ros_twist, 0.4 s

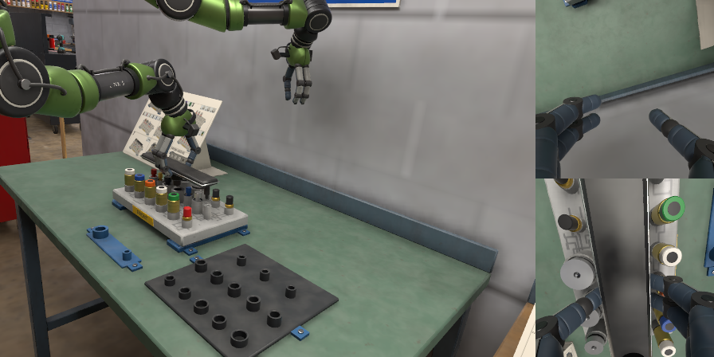R 415 176 129, -2 -2 -100, -85 -53 3, 42, tips 0 -29 144, 12 30 146, -12 30 147. L 745 303 311, 0 0 -100, -17 99 0, 53, tips 0 36 146, 12 -34 147, -12 -34 147. Base. Camera 400 -798 440, 24 92 -32, 97 -22 9

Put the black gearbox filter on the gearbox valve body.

right_twist: {linear: {x: 0.000, y: 0.000, z: 0.000}, angular: {x: 0.00, y: 0.00, z: 0.00}}
right_gripper: {position: 0.027}
right_thumb: {thumb_x: 0.000, thumb_y: 0.000, thumb_z: 0.000}
right_index: {index_x: 0.000, index_y: 0.000, index_z: 0.000}
right_middle: {middle_x: 0.000, middle_y: 0.000, middle_z: 0.000}
left_twist: {linear: {x: -0.001, y: -0.001, z: 0.001}, angular: {x: 0.00, y: 0.00, z: 0.00}}
left_gripper: {position: 0.054}
left_thumb: {thumb_x: 0.000, thumb_y: 0.000, thumb_z: 0.000}
left_index: {index_x: 0.000, index_y: 0.000, index_z: 0.000}
left_middle: {middle_x: 0.000, middle_y: 0.000, middle_z: 0.000}
cmd_vel: {linear: {x: 0.000, y: 0.000}, angular: {z: 0.000}}
